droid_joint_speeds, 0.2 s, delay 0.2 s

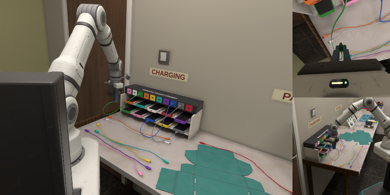R joints 24 37 96 -1 47 42, 577 -232 162, -1 -1 -100, -91 -42 1, 11. Torso joints 594. Base. Camera -480 -135 537, 91 -26 -31, -25 -97 7

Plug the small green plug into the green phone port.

[0.07, 0.57, -0.61, -0.03, 0.05, -0.44, 1.00, 0.000, 0.000, 0.000, 0.00]
